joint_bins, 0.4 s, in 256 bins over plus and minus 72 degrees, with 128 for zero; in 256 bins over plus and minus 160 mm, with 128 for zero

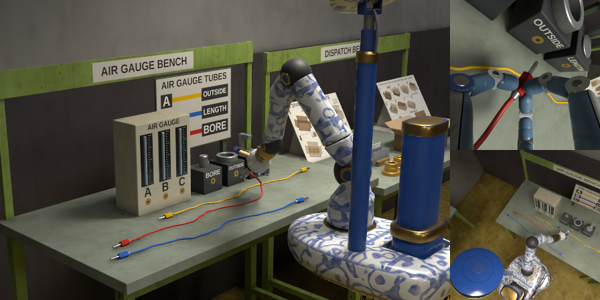R joints -17 30 -29 127 14 -23 69, 589 -144 942, 70 -37 -62, -13 -91 39, 11, tips 0 -17 133, 6 4 132, -13 9 133. Torso joints 526. Base. Camera -986 1685 1671, 66 -71 -26, -73 -68 0

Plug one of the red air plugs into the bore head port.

145 128 146 131 95 113 134 0 128 128 128 128 128 128 128 128 128 128 128 128 128
